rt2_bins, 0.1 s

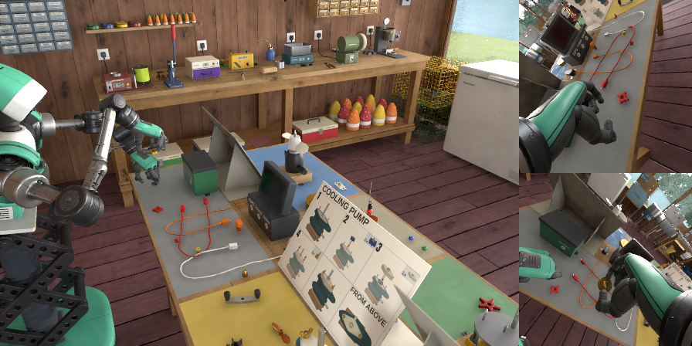R 491 -214 1091, 0 0 -100, 100 5 0, 14, tips 17 26 107, 17 66 108, 6 44 63, -10 42 56, -22 41 51. L 473 -79 907, -1 1 -100, -65 76 1, 23, tips 16 -21 107, 17 -73 107, 6 -43 74, -10 -40 66, -21 -39 60. Base. Camera 304 -1489 1657, 37 81 -46, 91 -42 -1

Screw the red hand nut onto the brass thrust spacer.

0 128 128 135 128 128 126 255 128 128 128 128 128 128 128 128 128 128 128 128 128 128 128 128 121 120 128 128 121 194 128 128 128 128 128 128 128 128 128 128 128 128 128 128 128 128 128 128
